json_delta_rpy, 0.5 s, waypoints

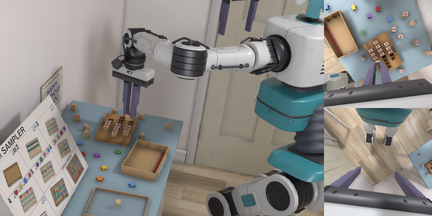R 372 20 294, 0 0 -100, 0 100 0, 128. L 312 507 74, 0 -1 -100, 91 42 0, 16. Base. Camera -838 1317 817, 69 -57 -45, -58 -80 12

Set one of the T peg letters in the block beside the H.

{"right": {"position": {"x": 0.0, "y": -0.1, "z": 0.0}}, "left": {"position": {"x": 23.9, "y": 20.6, "z": -9.3}, "rotation": {"roll": 0.1, "pitch": 0.0, "yaw": 20.8}, "grip": 0.00}, "base": {"forward": -0.1, "left": -0.1, "turn_left": 0.0}}
